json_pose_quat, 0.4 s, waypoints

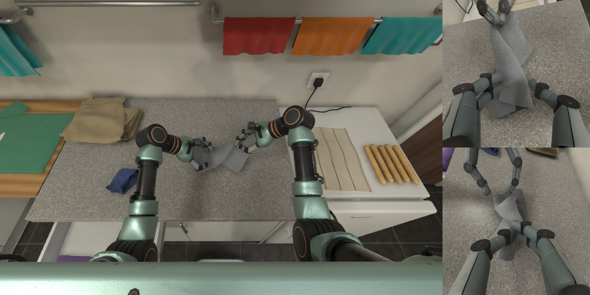R 544 -69 280, 16 66 -74, 98 0 21, 0, tips 0 -7 146, 12 -2 146, -12 8 148. L 510 50 246, 18 -65 -74, -97 1 -24, 40, tips 0 29 145, 12 -28 146, -12 -28 147. Base. Head 0 56. Camera 125 0 883, 56 0 -83, 0 -100 0
{"right": {"position": [0.544, -0.069, 0.280], "rotation": [0.179, -0.633, -0.684, -0.316], "gripper": 0.000, "thumb": [0.000, -0.007, 0.146], "index": [0.012, -0.002, 0.146], "middle": [-0.012, 0.008, 0.148]}, "left": {"position": [0.510, 0.050, 0.246], "rotation": [0.161, 0.628, -0.690, 0.322], "gripper": 0.040, "thumb": [0.000, 0.029, 0.145], "index": [0.012, -0.028, 0.146], "middle": [-0.012, -0.028, 0.147]}, "base": [0.000, 0.000, 0.000], "head": [0.000, 0.980]}

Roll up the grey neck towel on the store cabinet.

{"right": {"position": [0.545, -0.069, 0.281], "rotation": [0.177, -0.633, -0.684, -0.316], "thumb": [0.000, 0.011, 0.137], "index": [0.012, -0.012, 0.141], "middle": [-0.012, -0.008, 0.141]}, "left": {"position": [0.510, 0.050, 0.247], "rotation": [0.160, 0.628, -0.690, 0.322], "thumb": [0.000, 0.029, 0.146]}}
